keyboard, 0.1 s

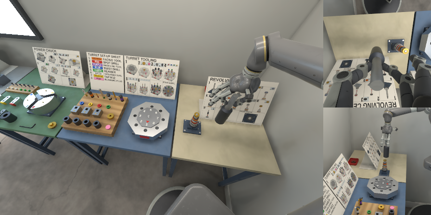R 351 494 417, 0 100 0, -96 0 26, 22, tips 0 -24 175, 30 96 176, 0 21 178, -30 95 176. Base. Head 46 52. Camera 1636, 0 79 61, 100 0 0

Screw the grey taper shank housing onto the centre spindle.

> a19 r11 w3 x15
